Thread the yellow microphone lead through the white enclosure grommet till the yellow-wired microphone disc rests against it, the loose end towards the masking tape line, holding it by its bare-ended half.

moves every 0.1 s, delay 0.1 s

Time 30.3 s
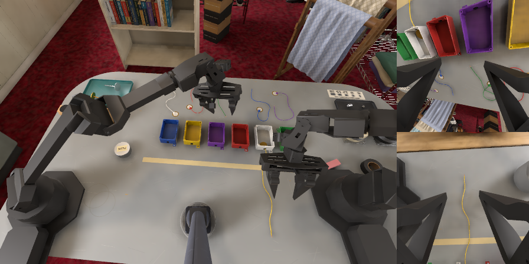C558 R561634288498581442400503508050 L525640361531595496413530539066

hold
hold
hold
hold
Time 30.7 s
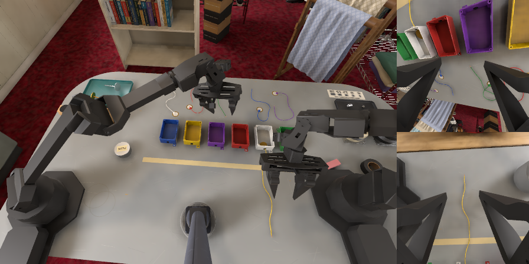C558 R561634288498581442400503508050 L525640361531595496413530539066

done
